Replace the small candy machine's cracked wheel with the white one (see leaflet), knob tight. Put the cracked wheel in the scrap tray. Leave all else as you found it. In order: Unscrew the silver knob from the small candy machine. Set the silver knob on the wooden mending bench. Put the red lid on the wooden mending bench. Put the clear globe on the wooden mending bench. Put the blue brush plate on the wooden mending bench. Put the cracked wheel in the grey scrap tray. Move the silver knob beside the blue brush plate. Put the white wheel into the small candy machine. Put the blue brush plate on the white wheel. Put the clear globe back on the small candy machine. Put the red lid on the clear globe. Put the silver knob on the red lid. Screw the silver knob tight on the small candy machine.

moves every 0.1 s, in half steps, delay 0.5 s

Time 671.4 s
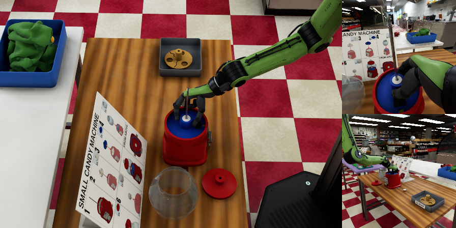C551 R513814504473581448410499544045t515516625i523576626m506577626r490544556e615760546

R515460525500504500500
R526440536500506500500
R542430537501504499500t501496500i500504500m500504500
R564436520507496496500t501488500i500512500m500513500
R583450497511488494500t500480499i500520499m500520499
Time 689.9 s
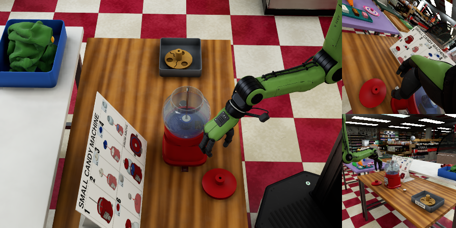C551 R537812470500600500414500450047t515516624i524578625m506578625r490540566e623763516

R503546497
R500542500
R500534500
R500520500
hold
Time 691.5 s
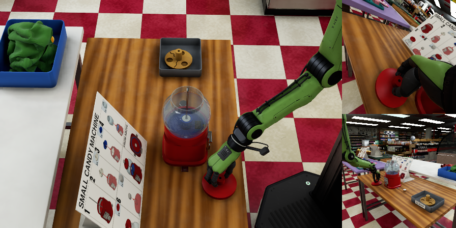C551 R542844465500600500416500446029t515524625i524569626m507568626r490540566e618762512

Rt501509498r500500497
hold
Ri499496499r500500497
hold
R500496500t500510498r500501497
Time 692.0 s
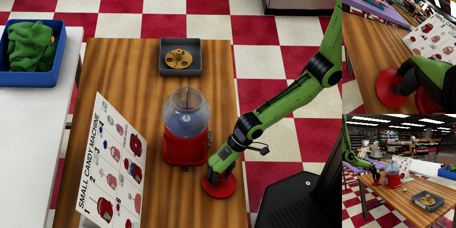C551 R542844465500600500416500446025t515527624i523567625m506567625r490540564e618762512

R500478500
R500456500
R499430501r500501498
R497410503t500511497
R494400506t501512497i499495499m499493498r500501499
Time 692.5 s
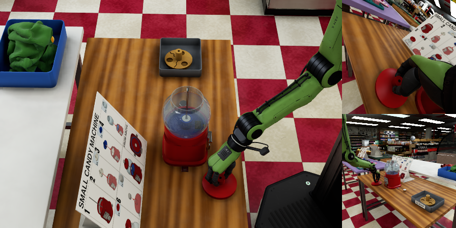C551 R542844465500600500416500446025t515526624i524566625m507567625r490540560e618762512

R493398510t501514496m499492497r500502499
R490398510t501514496i499494498
R490400510t501516496i499492498m500490497
R490398510500502500500
R492398512
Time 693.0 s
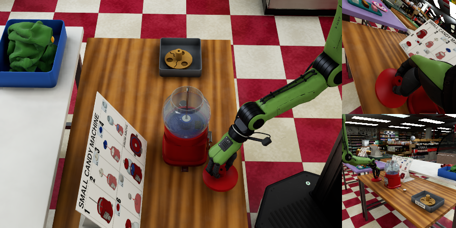C551 R541829465500600500416500446025t515526624i524566625m507567626r490542557e623763513

R492398512500502497500
R489398512500504497500
R486400514499508499500
R484402520499510499500
R474408533500516500500
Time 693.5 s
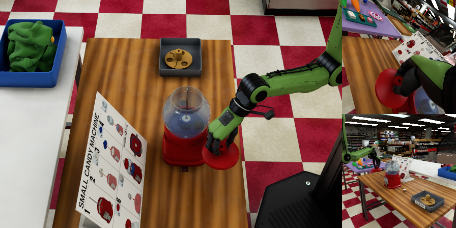C551 R540804468500600500416500446025t515527624i523566625m506567626r490543556e624763514

R463420545500524500500
R456438555501530499500
R453458561503534500500
R451474563501534501500
R453484563501536501500
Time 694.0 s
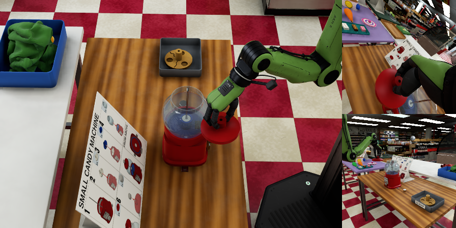C551 R536773472501600499412500452024t515526624i523565625m506566626r490544556e613762512

R455490562500534500500
R455496559501532501500
R460510553500528500500
R471524542500520500500
R485532524
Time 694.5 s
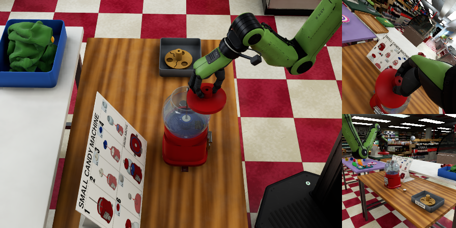C551 R525759487500600500402500478024t515526624i523565625m506566626r490544556e595758522

R496532510
R500518503500500500500
hold
R500500500
hold
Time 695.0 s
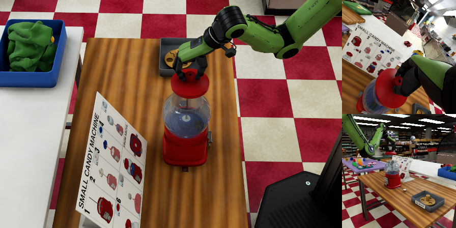C551 R514760501500600500400500506024t515526624i523565625m506566626r490544556e588754534

hold
R501502499
R501508499500498500500
R500510500
R500510500
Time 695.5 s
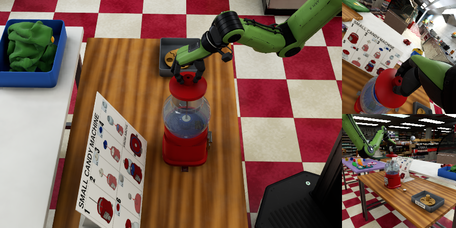C551 R513765503500600500400500507024t515526624i523565625m506566626r490544556e590755536

R500510500500498500500
R501510499
R501510499
R500510500
R500510500
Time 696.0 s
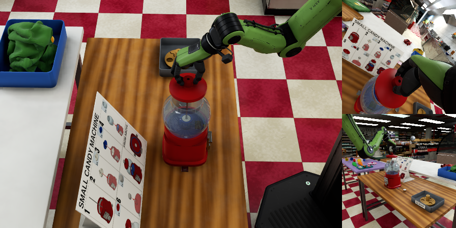C551 R513767503500600500400500506024t515526624i523565625m506566626r490544556e591755536

R500510500500498500500
R501510499
R501508499
R500508500
R500510500500498500500
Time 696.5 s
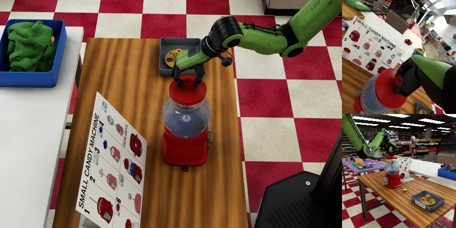C551 R513770503500600500400500505024t515526624i523565625m506566626r490544556e593756537

R500510500
R501510499
R501510499
R500510500499498501500
R500510500
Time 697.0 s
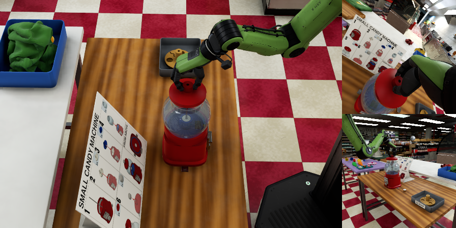C551 R513773503500600500400500504024t515526624i523565625m506566626r490544556e594756537

R500510500t500516496m499490496
R500510500
R501508499500498500500
R501504499
hold
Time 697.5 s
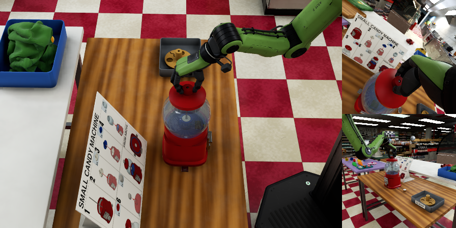C551 R513776503500600500400500503024t515526624i523565625m506566626r490544556e596757537

hold
R501502501t500511497i500496499m500493497
Rt500503499i500499499m500498499
Rt500499500i500501500m500501500
Rt500498500i500502500m500502500
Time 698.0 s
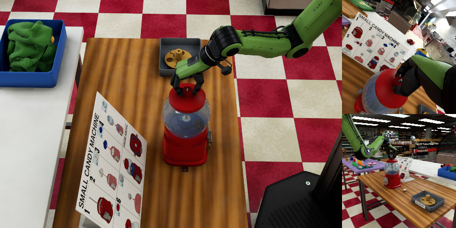C551 R513778503500600500400500502024t514526624i523565625m506566626r490544556e597757538

Rt500497500i500503500m500503500
Rt500496500i500505500m500505500
Rt500496500i500505500m500505500r500498504
Rr500499505
Rt501499500r500499505
Rm501500500r500499505
R499496499t501496500i500505500m501504500r500499505
R499480499500502500500t500495500m500505500r500499504
R500462500500504500500
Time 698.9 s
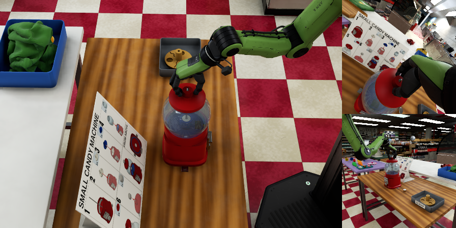C551 R513779503500600500400500502036t514521624i524571625m506572626r490543556e597757538

R500446500500504500500i500502500r500499501
R500442500500506500500
R500452500
R500468500501502499500
R500484500
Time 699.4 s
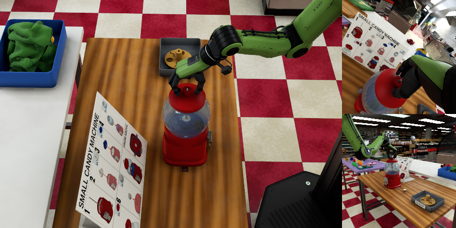C551 R513777503500600500400500503044t515517624i524576625m506576626r490541565e596757538

R500496500500500500500
hold
hold
hold
Rt500497501i499505501m500494497
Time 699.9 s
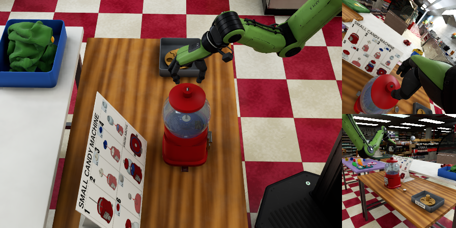C551 R513764503500600500400500507048t515515624i524578625m506578626r490540566e590755536

Rt500488501i496514501m499481486
Rt500479500i494522500m499469469
Rt500477498i493521497m500473456
Ri495513497m501486465
hold
Rm501499494
Rm500500498
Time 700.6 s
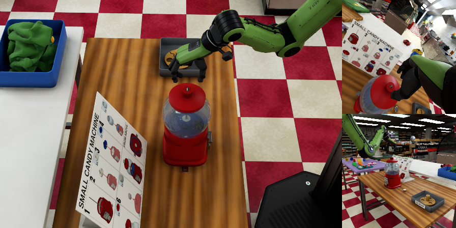C551 R513764503500600500400500507053t515508625i521588627m505564617r490540566e590755536

R503502503500502500500t500504501i499495501
R510508518500508500500t500511501i499489501
R522516538500516500500t500514501i500488501
R534524560500524500500t500512500i500487500
R541532575500528500500t500511500i500487500
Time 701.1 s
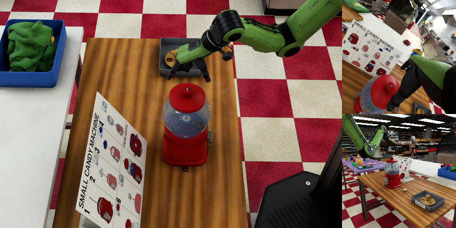C551 R513764503500600500400500507071t515488623i515605624m506544576r490540566e590755536

R540542580503530500500t500512500i500487500
R536552578503526500500t500503500i500497500
R524564573503520500500t500506500i500495500m500500499
R514574566503516500500t500502500i500496500m500499500
R501582557t500503500i500495500
